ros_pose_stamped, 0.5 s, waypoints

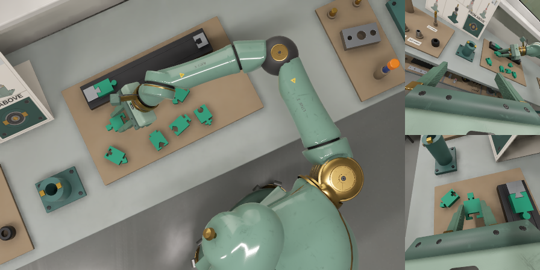R 613 44 72, 18 65 -74, 96 -27 1, 36. L 366 378 232, 76 -34 -55, -22 -94 27, 110. Base. Camera 308 -3 1363, 9 -7 -99, -68 -73 -1
right_pose: {position: {x: 0.6126, y: 0.0437, z: 0.0718}, orientation: {x: -0.740, y: -0.565, z: -0.291, w: 0.219}}
right_gripper: {position: 0.0360}
left_pose: {position: {x: 0.3658, y: 0.3780, z: 0.2318}, orientation: {x: 0.879, y: -0.036, z: 0.442, w: 0.173}}
left_gripper: {position: 0.1100}
base: {forward: 0.0000, left: 0.0000, turn_left: 0.000}

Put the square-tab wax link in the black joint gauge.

right_pose: {position: {x: 0.6281, y: -0.0057, z: 0.0830}, orientation: {x: -0.873, y: -0.324, z: -0.343, w: 0.125}}
right_gripper: {position: 0.0260}
left_pose: {position: {x: 0.3659, y: 0.3779, z: 0.2317}, orientation: {x: 0.880, y: -0.036, z: 0.442, w: 0.173}}
base: {forward: 0.0000, left: 0.0001, turn_left: 0.000}
